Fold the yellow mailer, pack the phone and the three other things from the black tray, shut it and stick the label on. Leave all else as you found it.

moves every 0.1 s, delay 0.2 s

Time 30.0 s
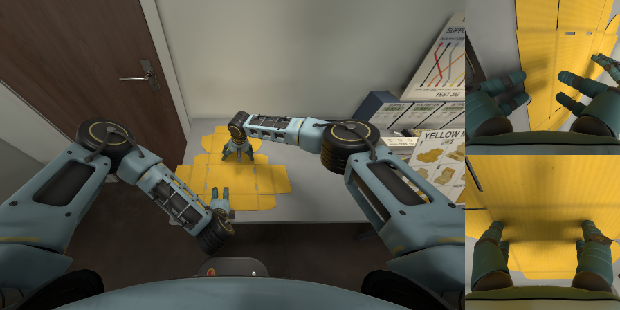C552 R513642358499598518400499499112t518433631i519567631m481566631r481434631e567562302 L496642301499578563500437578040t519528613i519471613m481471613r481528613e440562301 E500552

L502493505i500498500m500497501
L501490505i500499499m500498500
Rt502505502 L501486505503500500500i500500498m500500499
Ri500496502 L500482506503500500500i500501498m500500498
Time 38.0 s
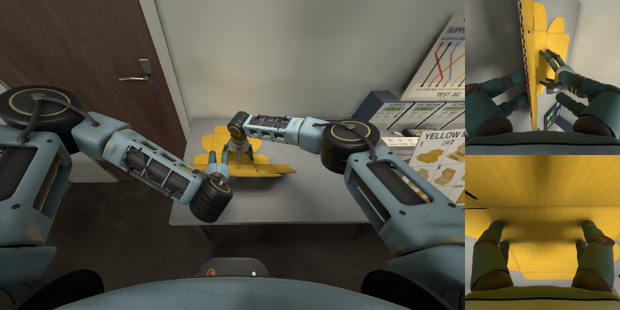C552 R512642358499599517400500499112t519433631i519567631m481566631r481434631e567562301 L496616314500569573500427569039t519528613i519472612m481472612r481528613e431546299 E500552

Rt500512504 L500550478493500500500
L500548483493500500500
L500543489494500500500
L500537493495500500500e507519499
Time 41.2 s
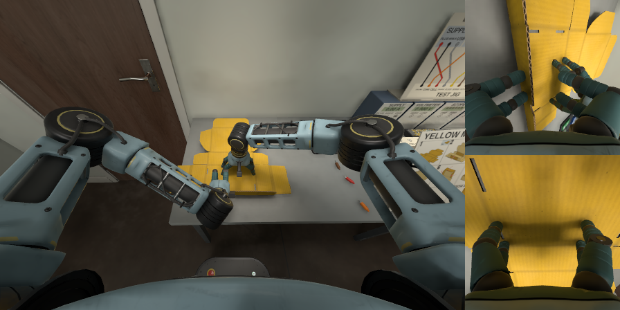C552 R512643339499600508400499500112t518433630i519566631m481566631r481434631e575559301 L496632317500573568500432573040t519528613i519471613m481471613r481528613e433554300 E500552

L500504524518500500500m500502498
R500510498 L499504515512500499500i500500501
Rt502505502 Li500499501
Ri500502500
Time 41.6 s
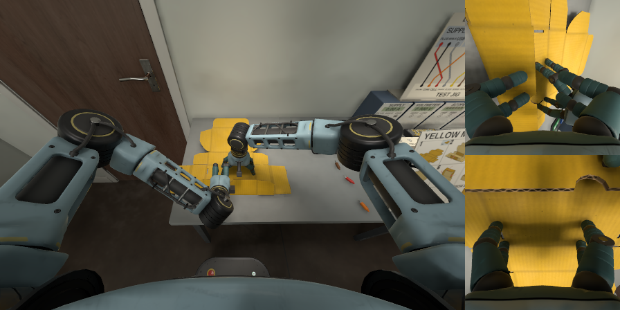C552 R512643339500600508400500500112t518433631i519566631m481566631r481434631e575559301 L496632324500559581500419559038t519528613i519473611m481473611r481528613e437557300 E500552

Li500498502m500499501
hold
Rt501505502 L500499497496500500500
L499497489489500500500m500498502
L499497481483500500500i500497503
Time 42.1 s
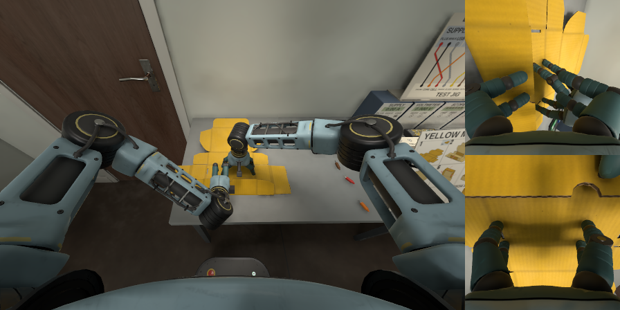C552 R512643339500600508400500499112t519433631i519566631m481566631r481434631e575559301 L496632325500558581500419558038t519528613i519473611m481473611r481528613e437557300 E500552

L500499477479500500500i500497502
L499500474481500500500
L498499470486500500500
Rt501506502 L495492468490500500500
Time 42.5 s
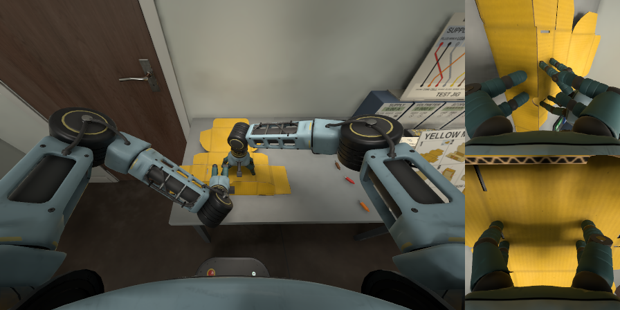C552 R512642339500600508400500499112t519433631i519566631m481566631r481434631e575559301 L496632318500572570500430572040t519528613i519471613m481471613r481528613e432554300 E500552

L493483468491500500500i500501499
L492481475492500500500
L495486485
Ri500501500
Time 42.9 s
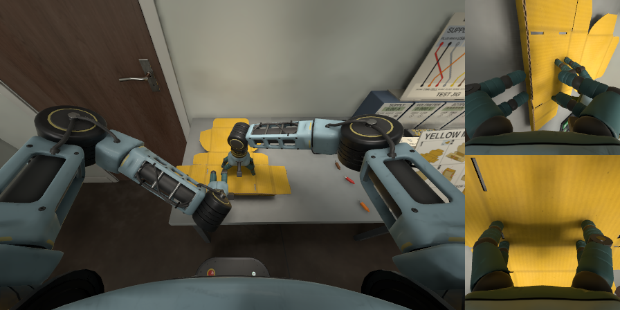C552 R512642338500600508400500499112t519434631i519567631m481566631r481434631e575559301 L495628308500580560499440580040t519528613i519471613m481471613r481528613e429552299 E500552

hold
hold
R500503490508500500500t501506503i500500499 L483493499497484499500t500508506i500491507m500491507r500510507
R501495483516501500500 L466487498494468497500t500516516i500483518m500483518r500517518
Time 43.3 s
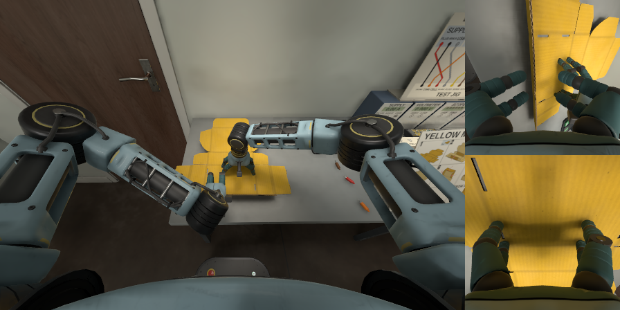C552 R512642338500600508400500499112t519434631i519567631m481566631r481434631e575559301 L494626305500582558499442582040t519528613i519472613m481471613r481528613e428551299 E500552

R501488476521501500500e514489499 L453481497491455496500t500532517i500468517m500468517r500532517e472497490
R501484473523500500500i500499500e513479499 L451480496491451496500t500530512i500469512m500470511r500531512
R500486473523500500500i500499501 L453480499491451495500r500522504
R499492475522500500500t499497498 L456482505491451493500t500509500
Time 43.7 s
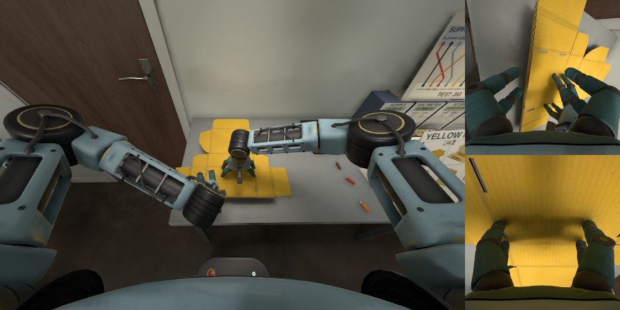C552 R513639332501596527400501500112t519439633i519567630m481566631r481434631e580554299 L481621303481587546462450578097t519557631i519444631m481444631r481556631e421551295 E500552

R497501477520500501500t499495498 L460484515491451489500
R497507481517500501500t499495498 L465486523492452486500
R498513487512500500500 L470488530493453483500
R499516492506500500500 L474490534494454481500e472499476
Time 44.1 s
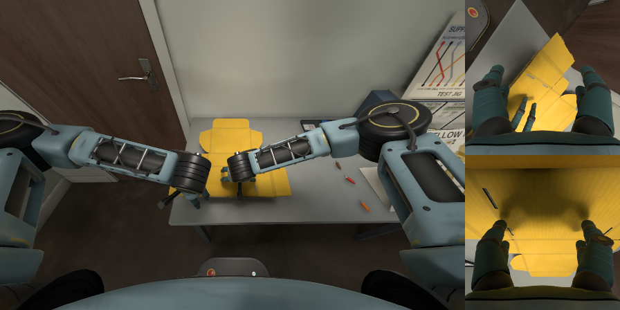C552 R512638325500587550400500500112t519435632i519566631m481566631r481434631e579552300 L467615307473594522420465549111t519566631i519434631m481434631r481566631e407550287 E500552

R500513497 L477491536496455478500
R501510498 L479492538498457475500
L482495539501461470500
L485497539506466466500
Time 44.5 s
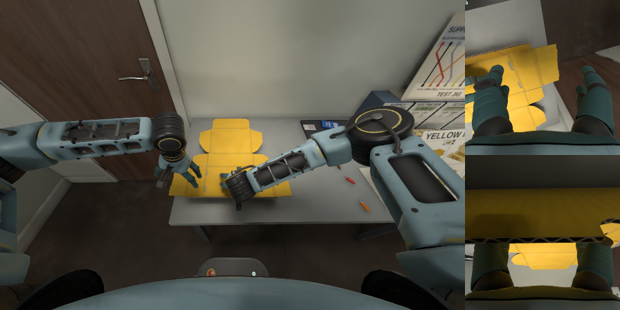C552 R512640324499583555400499500112t517433631i519566631m481566631r481434631e577555301 L460612317486599507401486507111t519566631i519434631m481434631r481566631e398551279 E500552

Rt503502500 L490499537511471463500
L494501535515475461500
L497503534519478459500
Rt504503501 L499504534521480458500
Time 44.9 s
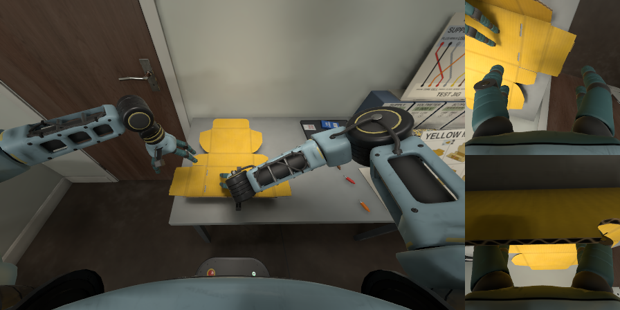C552 R512640324499584555400499500112t517433630i519566631m481566631r481434631e578555301 L456612332527595517412532466111t519566631i519434632m481434631r481566631e389555267 E500552

L501506536523483458500
Rt504503502 L502508540524485458500
L501512549524490462500
Rt504504502 L500517557524493466500
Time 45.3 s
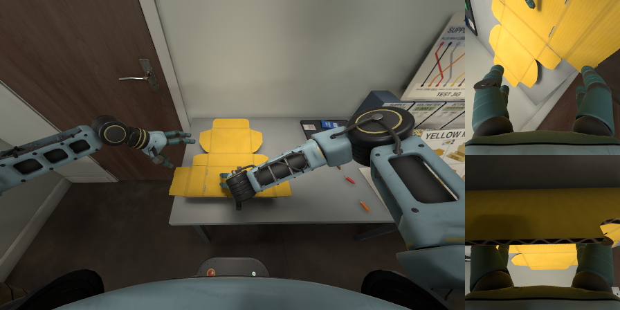C552 R512640324499584555400499500112t517433630i519566631m481566631r481434631e578555301 L457613343558570542441571462111t519566631i519434632m481434631r481566631e384560257 E500552

Ri500501500 L500520566524497469500e542588518
Rt505504502 L499523569523500471500e567598526
L498520551517500478500e564576523
Rt505505502 L500516525510499487500e543542513
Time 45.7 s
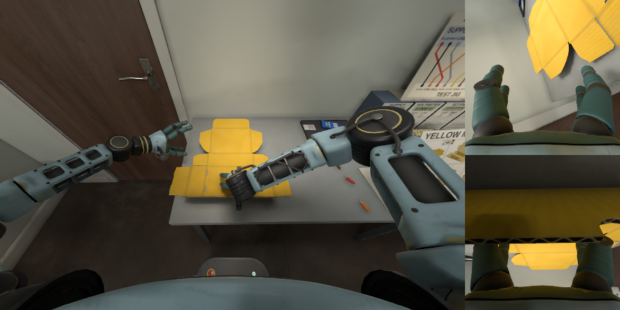C552 R512640324499584555400499500112t518433631i519566631m481566631r481434631e578555301 L457616364575530559477596482111t519566631i519434632m481434631r481566631e396584263 E500552

Le518516504
L504501500
Rt504505501
hold
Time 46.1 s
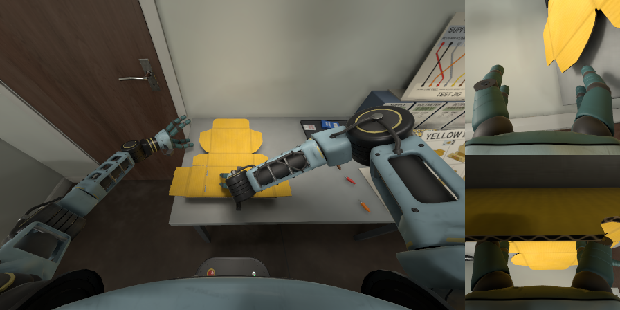C552 R512640324500584555400500500112t518433631i519566631m481566631r481434631e577555301 L456621373578510561492599494111t519566631i519434632m481434631r481566631e406594266 E500552

hold
L501500500
L502500500
Ri500499500
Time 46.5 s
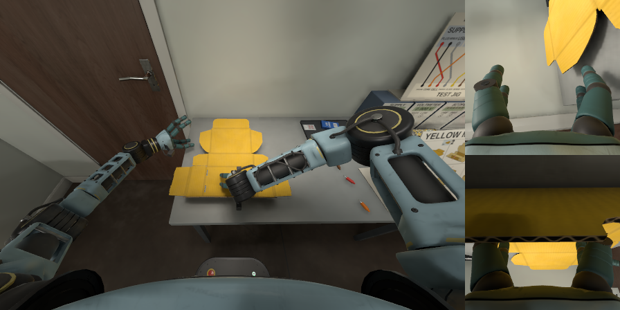C552 R512640324500584555400500500112t518433631i519567631m481566631r481434631e577555301 L457621373578510562492599494111t519566631i519434632m481434631r481566631e406594266 E500552

Rt504505502
hold
Ri500499500
Rt504506502
hold
L502502502
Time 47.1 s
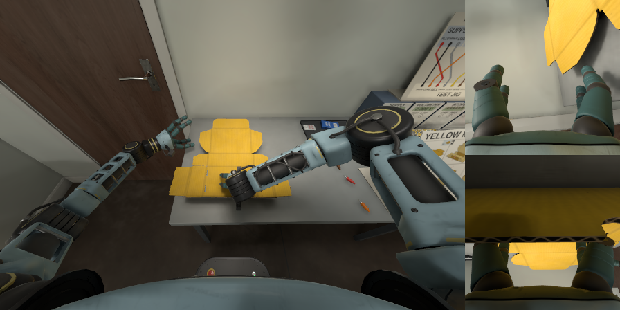C552 R512640324500584555400500500112t518433631i519567630m481566631r481434631e577555301 L457621373578510562492599494111t519566631i519434632m481434631r481566631e406594266 E500552

Rt505506502 L505508508e514506509
L510514514e525509515
Ri500498501 L513518518e532510519
Rt504507502 L517516516e531508519
Ri500498502 L520510512
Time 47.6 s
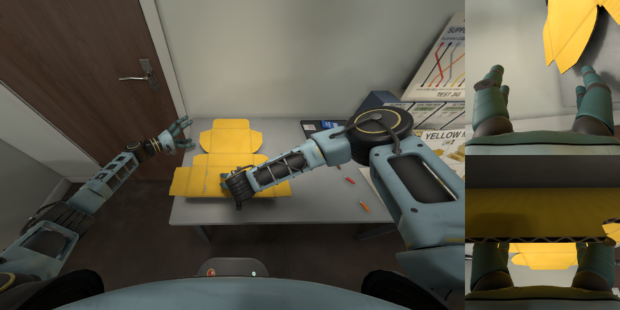C552 R512640324500584555400500500112t519433631i519567630m481566631r481434631e577555301 L459624377578510561492600494111t519566631i519434632m481434631r481566631e413597270 E500552

L524504508
L525501507
Rt504506503 L526500505
Ri500497501 L525499503
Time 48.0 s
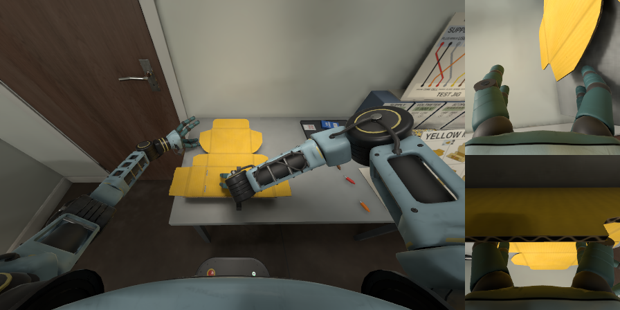C552 R512640324500584555400500499112t519434631i519567631m481566631r481434631e577555301 L467627381578510561492599494111t519566631i519434632m481434631r481566631e420598274 E500552

L526496501
Rt504507502i500497501 L525494499
L523489495501502499500
L517479487506506496500t500499500
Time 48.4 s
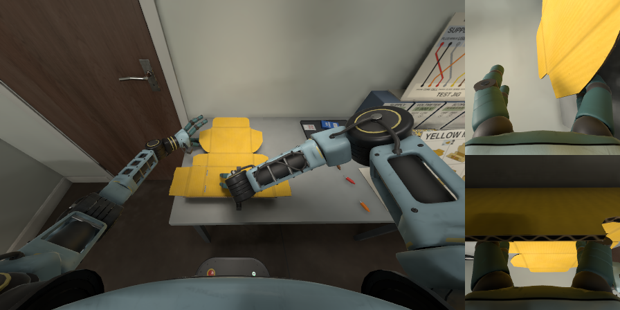C552 R512640324500584555400500500112t519433631i519566631m481566631r481434631e577555301 L475626382578510562492599494111t519567631i519434632m481434631r481566631e423599275 E500552

Ri500497501 L510470480512511494500
L505465473517515494500e493503493
L503465470520518496500t500499501e493500496
L502465468522520499500e492495501
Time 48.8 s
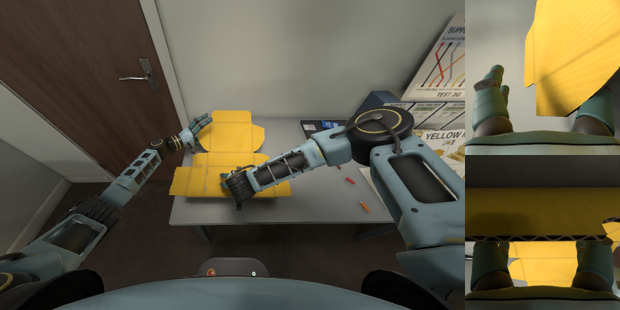C552 R512640324500584555400500500112t519433631i519566631m481566631r481434631e578555301 L479618376584501554496600505111t519567631i519434632m481434631r481566631e421600272 E500552

Rt503508503 L502467466522522502500
L503470463523522504500t500498501
Rt503508503 L503475459524520506500
L502480456525516506500
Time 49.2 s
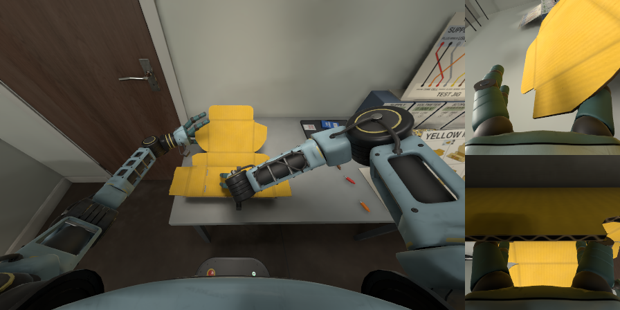C552 R512640324500584555400500500112t519433631i519567631m481566631r481434631e577555301 L480608366593492535499596527111t519566631i519434632m481434631r481566631e418599272 E500552

Rt503509503i500496502 L502485454525513506500
L502491453524511506500t500499500e481502479
L502495452524510506500e480502477
L502500452524508505500e481502474
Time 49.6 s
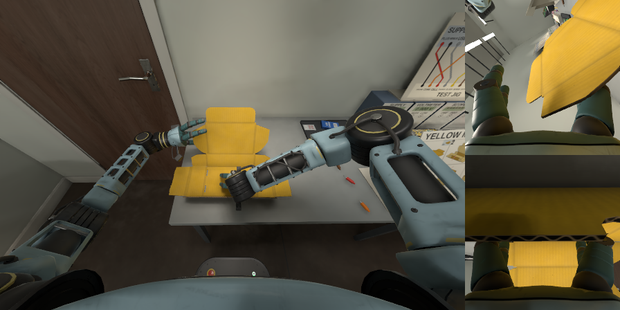C552 R512640324500584555400500500112t519433631i519567631m481566631r481434631e577555301 L481602351599492515499584554111t518566631i519434632m481434631r481566631e413599266 E500552

L501504453524506504500
L501509453523505503500
L501514454523503503500
Ri500495502 L501518455523502502500
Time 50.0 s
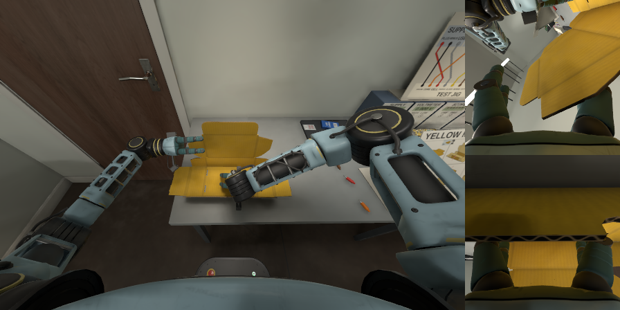C552 R512640324500584555400500500112t519434631i519567631m481566631r481434631e577555301 L481602333600496505499563578111t518566631i519434632m481434631r481566631e406600256 E500552

L501518462520501500500e501512466
L501513475513501500500e504511478
hold
L501502497501501500500
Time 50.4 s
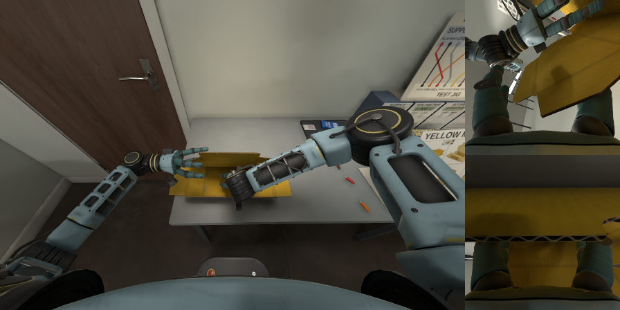C552 R512640324500584555400500500112t519434631i519567631m481566631r481434631e577555301 L481608320600497503499543590111t518566631i519434632m481434631r481566631e405604245 E500552

hold
Rt503509502i500494501
hold
Ri500494502
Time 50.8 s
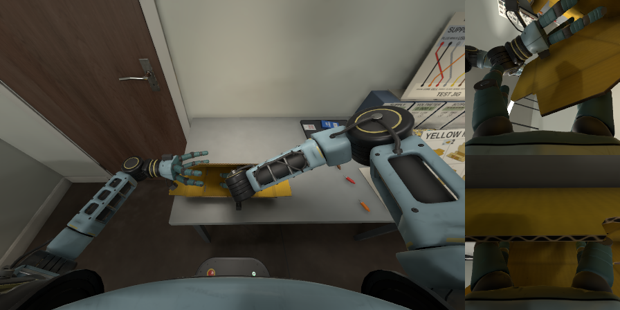C552 R512640324500584555400500500112t519434631i519567631m481566631r481434631e577555301 L481608319600497502499541591111t518566631i519434632m481434631r481566631e406604244 E500552

Rt503510503 L501496508495500500500t501499500
L501487527485500499500
Ri500493503 L500479548474499498500
L499479563467497497500t500501500
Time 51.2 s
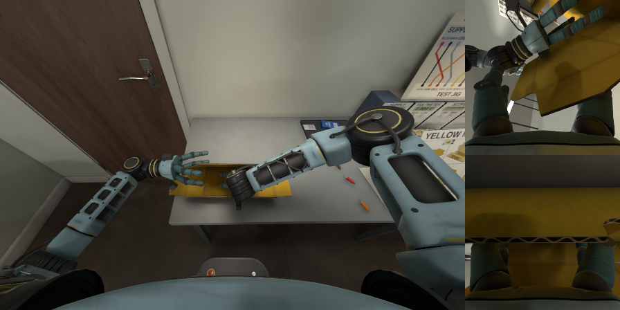C552 R512640325500584555400500500112t519434630i519567630m481566631r481434631e577555301 L481608320600497502500544590111t519565631i519434632m481434631r481566631e406604247 E500552

Rt503510504 L497485569464494495500e518489550
L493494570464491493500e520488545
L485502567466488492500e519488538
L470509559469487493500
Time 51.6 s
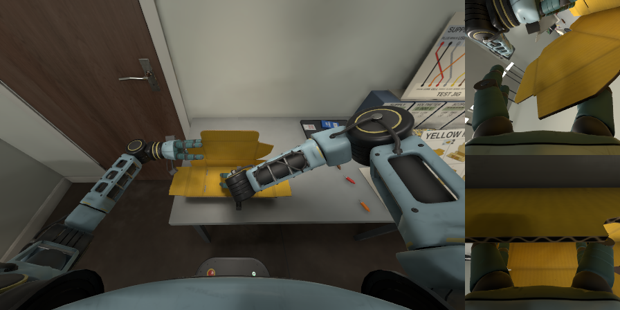C552 R512640324500584555400500500112t519434631i519567631m481566631r481434631e577555301 L480601343599493508500577564111t519566631i519434632m481434631r481566631e412601264 E500552

Ri500492503 L456512548474487494500
L442511534481489496500
Rt504510504 L443508520488491498500
L460505510494495499500
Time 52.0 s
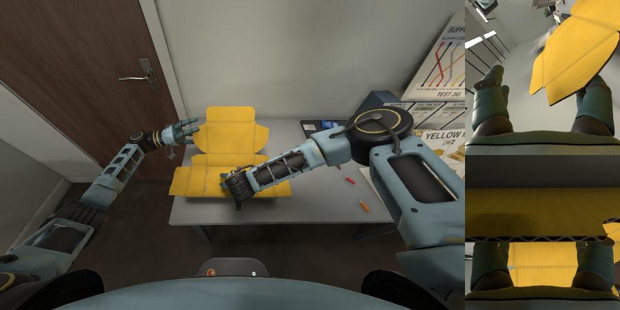C552 R512640324500584555400500500112t518434631i519567631m481566631r481434631e577555301 L467605361597490523501593537111t519566631i519434632m481434631r481566631e415596273 E500552

hold
Ri500492503
hold
Rt504511503
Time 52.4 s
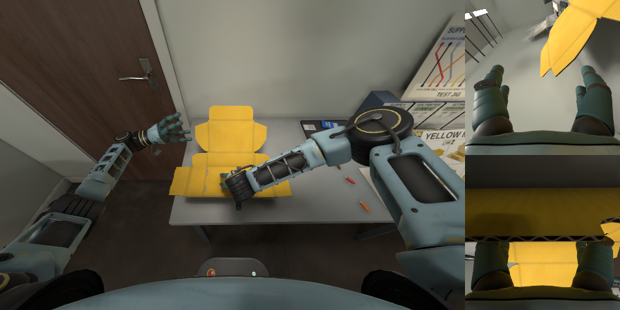C552 R512640324500584555400500500112t519433632i519567631m481566631r481434631e577555301 L457606364596490528500595532111t519566631i519434632m481434631r481566631e415594274 E500552

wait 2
Ri500491504 L500500500
Rt503511503
hold
L500501500
Ri500490503
